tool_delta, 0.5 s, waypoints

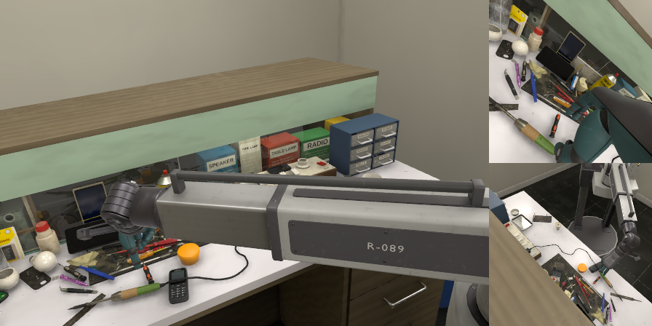R -301 535 658, 0 100 0, -30 0 95, 50, tips 15 15 122, 23 80 123, 6 80 123, -9 31 78, -18 32 70. Camera 653, -4 43 90, 100 8 0

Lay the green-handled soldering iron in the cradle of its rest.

R543498546500499506501t500500500i500500500m500500500r500499500l500500501
